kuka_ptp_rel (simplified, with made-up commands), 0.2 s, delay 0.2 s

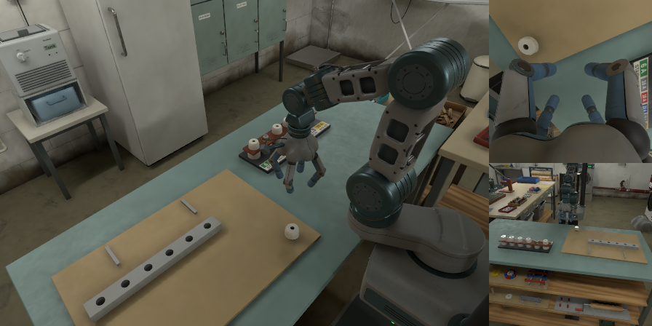R joints -25 28 -12 137 0 54 67, 448 53 137, 1 0 -100, 33 -94 0, 72, tips 0 -45 158, 46 0 158, 0 45 157, -45 0 157. Torso joints 578. Base. Camera 51 634 771, 56 -53 -64, -72 -69 -4

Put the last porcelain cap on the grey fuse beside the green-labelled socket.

PTP_REL {A1 -4.21, A2 -1.42, A3 -1.27, A4 3.41, A5 0.17, A6 -2.20, A7 -8.04}
GRIP(72.1)
